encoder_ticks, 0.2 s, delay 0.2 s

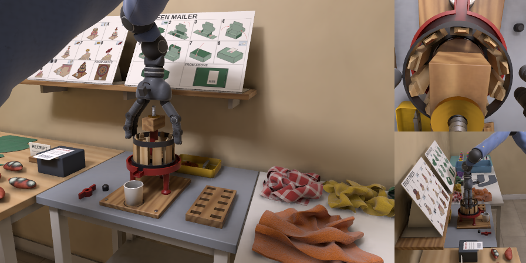R joints 136 17 -122 105 -62 39 68, 707 -10 185, -2 1 -100, -29 96 1, 142, tips 0 -83 177, 15 81 178, -15 81 178. Torso joints 453. Base. Camera 141 -580 395, 79 56 -24, 59 -81 3
3595,2239,659,3241,1338,2488,2823,142,0,-83,177,15,81,178,-15,81,178,453,0,0,2048

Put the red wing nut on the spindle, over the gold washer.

3606,2237,661,3233,1331,2504,2815,142,0,-84,177,15,81,178,-15,81,179,453,0,0,2048
